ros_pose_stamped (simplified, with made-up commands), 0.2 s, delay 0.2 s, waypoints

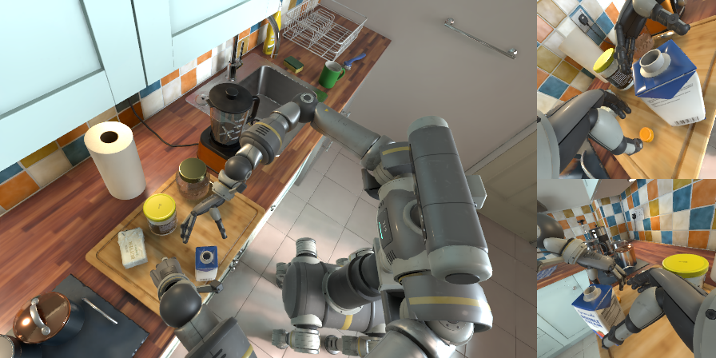R 631 38 125, -22 79 -57, 96 27 0, 81, tips 13 -10 103, 18 89 104, 3 90 105, -10 91 102, -24 88 86. L 683 139 82, 0 0 -100, -57 82 0, 44, tips 12 -11 104, 20 -68 105, 5 -67 105, -8 -34 56, -18 -33 50. Camera 590 313 820, -13 -58 -81, -97 -8 21
right_pose: {position: {x: 0.6307, y: 0.0384, z: 0.1248}, orientation: {x: -0.536, y: -0.707, z: -0.280, w: 0.368}}
right_gripper: {position: 0.0806}
right_thumb: {thumb_x: 0.0130, thumb_y: -0.0105, thumb_z: 0.1032}
right_index: {index_x: 0.0179, index_y: 0.0890, index_z: 0.1043}
right_middle: {middle_x: 0.0034, middle_y: 0.0899, middle_z: 0.1048}
right_ring: {ring_x: -0.0105, ring_y: 0.0906, ring_z: 0.1018}
right_little: {little_x: -0.0238, little_y: 0.0880, little_z: 0.0856}
left_pose: {position: {x: 0.6833, y: 0.1390, z: 0.0823}, orientation: {x: 0.300, y: -0.954, z: -0.001, w: 0.001}}
left_gripper: {position: 0.0438}
left_thumb: {thumb_x: 0.0125, thumb_y: -0.0112, thumb_z: 0.1043}
left_index: {index_x: 0.0200, index_y: -0.0677, index_z: 0.1054}
left_middle: {middle_x: 0.0051, middle_y: -0.0674, middle_z: 0.1055}
left_ring: {ring_x: -0.0084, ring_y: -0.0340, ring_z: 0.0557}
left_little: {little_x: -0.0175, little_y: -0.0330, little_z: 0.0500}

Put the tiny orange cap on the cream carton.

right_pose: {position: {x: 0.6256, y: 0.0541, z: 0.1178}, orientation: {x: -0.541, y: -0.703, z: -0.280, w: 0.367}}
right_thumb: {thumb_x: 0.0130, thumb_y: -0.0065, thumb_z: 0.1042}
right_index: {index_x: 0.0179, index_y: 0.0840, index_z: 0.1053}
right_middle: {middle_x: 0.0034, middle_y: 0.0849, middle_z: 0.1048}
right_ring: {ring_x: -0.0105, ring_y: 0.0856, ring_z: 0.1018}
right_little: {little_x: -0.0238, little_y: 0.0850, little_z: 0.0876}
left_pose: {position: {x: 0.6824, y: 0.1393, z: 0.0722}, orientation: {x: 0.305, y: -0.952, z: 0.004, w: 0.002}}
left_gripper: {position: 0.0396}
left_thumb: {thumb_x: 0.0125, thumb_y: -0.0132, thumb_z: 0.1043}
left_index: {index_x: 0.0197, index_y: -0.0672, index_z: 0.1054}
left_ring: {ring_x: -0.0078, ring_y: -0.0341, ring_z: 0.0553}
left_little: {little_x: -0.0180, little_y: -0.0330, little_z: 0.0498}
